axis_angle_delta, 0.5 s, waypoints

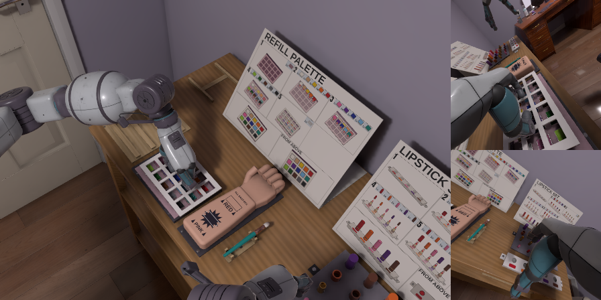R 626 -299 181, 0 0 -100, 100 0 0, 119, tips 21 -14 152, 30 130 154, 6 130 155. L 677 144 25, 0 -1 -100, -8 100 -1, 22, tips 24 -29 133, 25 -87 135, 9 -55 84. Camera 402 -493 1083, 33 49 -81, 83 -55 0

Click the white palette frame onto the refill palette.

right position: 0.0 0.0 0.0
left position: -0.9 0.6 -0.3; rotation: -0.51 -0.85 0.07 1.4; gripper: 0.7; thumb: 0.0 -0.4 -0.1; index: 0.0 0.4 -0.1; middle: 0.0 0.0 0.0
